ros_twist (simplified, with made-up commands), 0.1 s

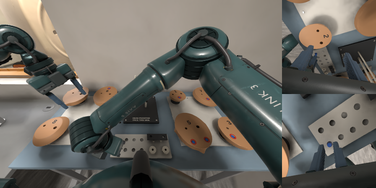R 270 106 51, 24 -9 -97, -34 -94 0, 20. L 386 264 207, 0 -26 -97, 86 -49 13, 70. Base. Head 0 40. Camera 114 0 459, 76 0 -64, 0 -100 0

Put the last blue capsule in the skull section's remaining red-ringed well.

right_twist: {linear: {x: -0.002, y: 0.001, z: -0.074}, angular: {x: 0.00, y: 0.00, z: 0.00}}
right_gripper: {position: 0.020}
left_twist: {linear: {x: 0.000, y: 0.000, z: 0.000}, angular: {x: 0.00, y: 0.00, z: 0.00}}
left_gripper: {position: 0.070}
cmd_vel: {linear: {x: 0.000, y: 0.000}, angular: {z: 0.00}}
head: {pan: 0.00, tilt: 0.00}
